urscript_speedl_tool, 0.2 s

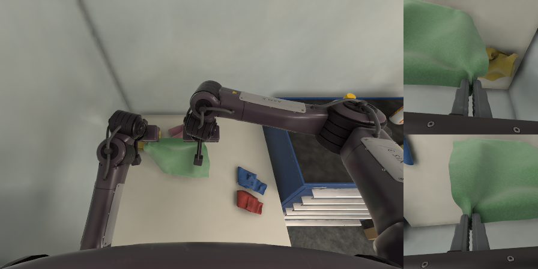R -2 571 384, 0 91 40, -100 0 0, 4. L -193 571 385, 0 91 41, -100 -1 1, 5. Base. Head 0 54. Camera 1644, 0 82 58, 100 0 0

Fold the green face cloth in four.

speedl(in_tool([-0.129, -0.002, -0.054, 0.00, -0.12, 0.00]), a=5) # right
rq_move(255) # right
speedl(in_tool([-0.124, 0.000, -0.054, 0.03, -0.13, -0.06]), a=5) # left
rq_move(240) # left
set_base([0.000, 0.000, 0.00])
set_head([0.00, 0.00])
